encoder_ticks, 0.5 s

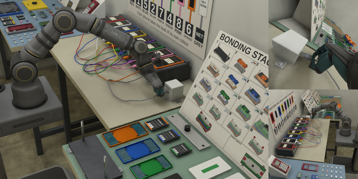R joints 11 37 -15 84 -34 43 102, 540 -278 29, 24 -1 -97, -10 -99 -2, 0, tips 13 34 89, 16 44 91, 6 37 53. Torso joints 473. Base. Camera -119 -1254 802, 41 74 -54, 88 -47 2
2169,2467,1880,3003,1661,2536,3205,0,13,34,89,16,44,91,6,37,53,473,0,0,2048

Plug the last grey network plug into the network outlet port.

2155,2462,1866,3013,1662,2552,3239,0,18,51,77,20,26,77,6,37,53,473,0,0,2048
